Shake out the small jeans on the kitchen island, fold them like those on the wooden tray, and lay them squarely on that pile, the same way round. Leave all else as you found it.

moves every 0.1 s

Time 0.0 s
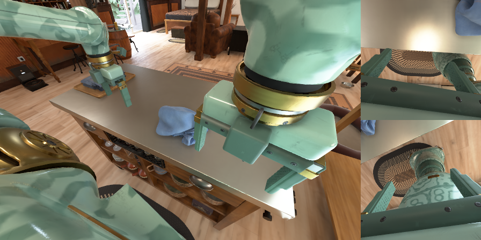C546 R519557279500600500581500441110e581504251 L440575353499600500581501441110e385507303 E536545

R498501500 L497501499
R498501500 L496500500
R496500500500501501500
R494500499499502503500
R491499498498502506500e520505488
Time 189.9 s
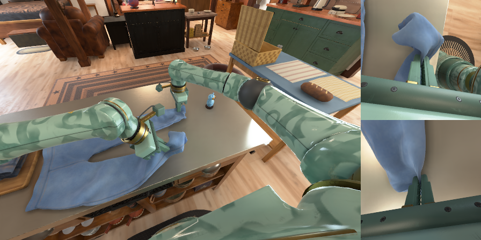C549 R497624373499600500465500594004e555564329 L488603309547587517535500406005e396558272 E480549

L504500501
hold
hold
hold
hold
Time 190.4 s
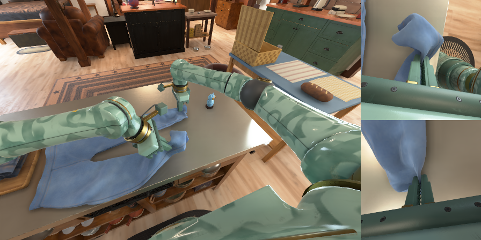C549 R498624374500600500465500594004e556564329 L489603309547587517535500406005e396558272 E480549

hold
hold
L501506500501500499500
L503512500501500497500
L503515500501500496500
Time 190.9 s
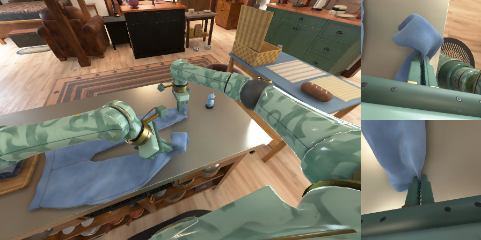C549 R498624374500600500465500594004e556564329 L489606310549585518535500406005e396560272 E480549

L502515501502500496500
L503514501502500496500
L502514500501500497500
L497513499
L493513497499500502500
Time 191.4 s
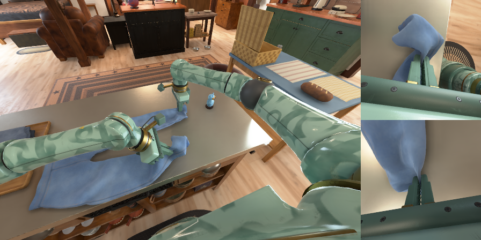C549 R498624374500600500465500594004e556564329 L489613310553583519535500406005e395568268 E480549

L490513496499500504500
L489513495499500504500
L489513495499500504500
L490513495498500504500
L490512495497500506500
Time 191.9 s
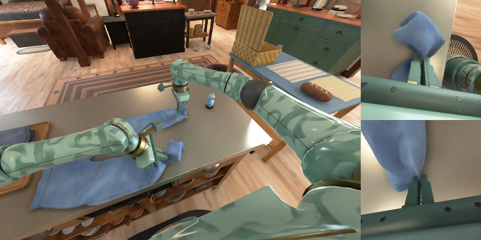C549 R498624374500600500465500594004e556564329 L483620308546587517535500406005e394568267 E480549

L490511496497500508500
L490510496497500509500
L490511496497500510500
L490511496497500510500
L491509497497500509500
